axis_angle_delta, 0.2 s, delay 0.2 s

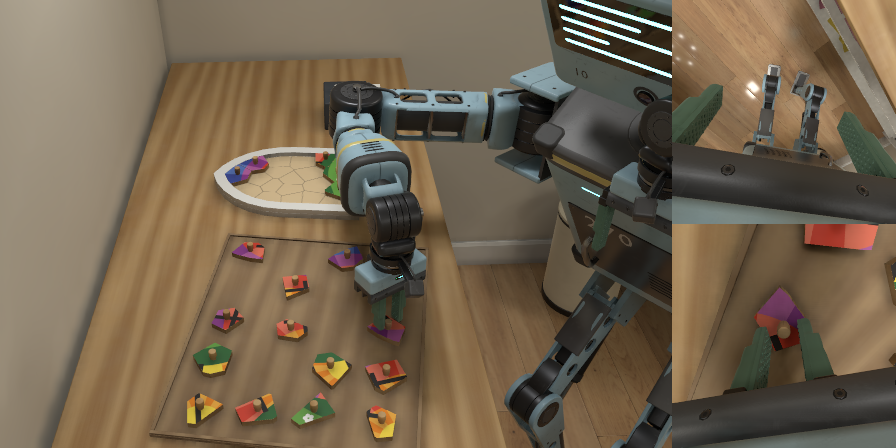R 483 -216 41, 0 0 -100, 99 -12 0, 27. L 350 107 289, 0 0 -100, 0 -100 0, 110. Base. Camera 1142 413 915, -52 -61 -60, -75 66 -1

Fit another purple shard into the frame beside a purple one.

right position: 0.0 0.0 -0.9
left position: 0.0 0.0 0.0
